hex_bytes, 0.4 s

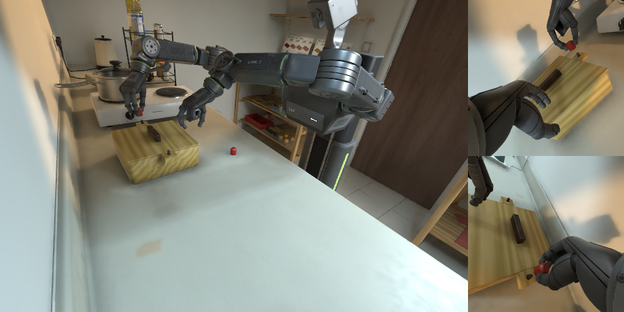R -297 272 709, 0 100 0, -28 0 -96, 15, tips 12 26 104, 20 53 105, 5 53 105, -8 35 47, -18 35 42. L -111 283 646, -8 100 -4, 86 9 49, 38, tips 13 -14 104, 20 -64 105, 6 -64 105, -8 -34 55, -18 -33 49. Base. Camera 403, 4 52 86, 100 -7 0

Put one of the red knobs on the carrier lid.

8028017FE7F8805809FF08008008008008008008008008008008008008008008006F1C2C8DD77C7F7904870800800800800800800800800800800800800800800800800800800
